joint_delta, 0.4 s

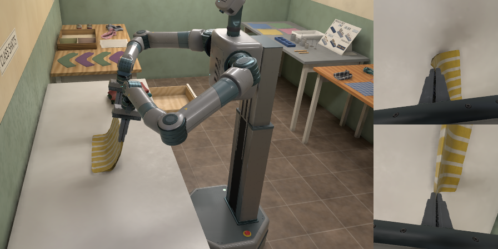R joints 81 40 -94 112 68 -80 -16, 609 -181 943, 23 0 -97, 97 0 23, 2. L joints 69 32 -77 110 60 -94 -16, 609 120 942, 23 0 -97, 97 0 23, 2. Torso joints 775. Base. Camera 679 1534 1805, -23 -84 -49, -97 24 4

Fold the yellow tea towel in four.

R463525468602395504595498 L460522462600417504582498 B500500500
